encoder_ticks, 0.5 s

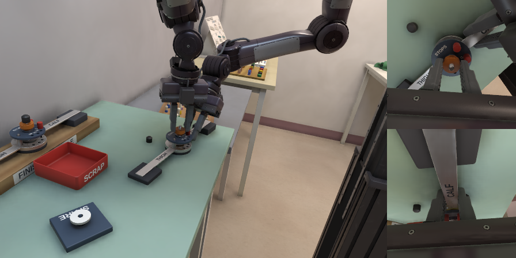R joints -7 15 -18 85 -53 -35 -10, 365 -40 861, 12 57 -81, -98 20 0, 18. L joints 67 12 -111 83 -62 -20 -78, 377 15 907, 0 0 -100, -85 -53 0, 26. Torso joints 945. Base. Camera 173 656 1224, 23 -87 -43, -95 -30 11
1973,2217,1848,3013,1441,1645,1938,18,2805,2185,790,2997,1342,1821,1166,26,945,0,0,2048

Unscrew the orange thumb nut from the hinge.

1975,2216,1845,3011,1444,1640,1938,0,2693,2218,947,2980,1263,1709,1796,0,945,0,0,2048
